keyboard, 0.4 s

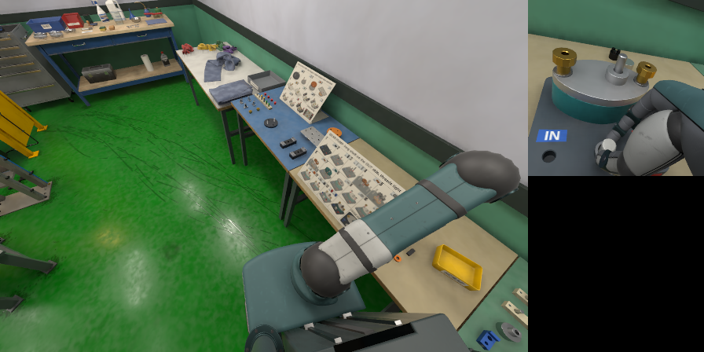R 635 779 350, 1 92 40, 100 0 -4, 4, tips 15 33 124, 16 60 125, 6 45 63. Base. Camera 818, 0 80 60, 100 0 0

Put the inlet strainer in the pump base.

> a1 z4 thumb -1 -11 2 index -1 10 2
